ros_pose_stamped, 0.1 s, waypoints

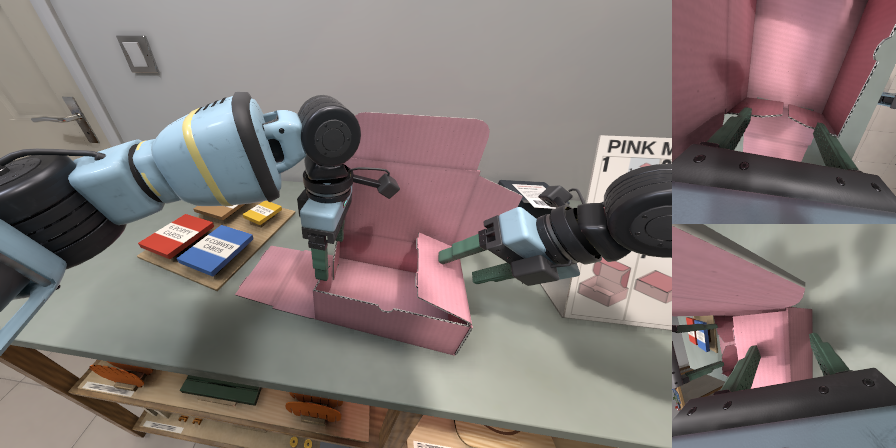R 526 -162 90, 32 52 -79, 5 -84 -54, 69. L 536 58 86, 1 -1 -100, -99 15 -2, 87. Base. Camera 230 10 381, 79 10 -60, 12 -99 0
right_pose: {position: {x: 0.5258, y: -0.1623, z: 0.0900}, orientation: {x: -0.945, y: 0.024, z: -0.164, w: 0.282}}
right_gripper: {position: 0.0695}
left_pose: {position: {x: 0.5359, y: 0.0578, z: 0.0865}, orientation: {x: -0.652, y: 0.759, z: -0.007, w: 0.003}}
left_gripper: {position: 0.0872}
base: {forward: 0.0000, left: 0.0000, turn_left: 0.000}

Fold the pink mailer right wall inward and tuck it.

right_pose: {position: {x: 0.5253, y: -0.1451, z: 0.0814}, orientation: {x: -0.954, y: 0.027, z: -0.188, w: 0.232}}
right_gripper: {position: 0.0642}
left_pose: {position: {x: 0.5359, y: 0.0583, z: 0.0739}, orientation: {x: -0.652, y: 0.758, z: -0.005, w: 0.005}}
left_gripper: {position: 0.0879}
base: {forward: 0.0002, left: 0.0002, turn_left: 0.000}
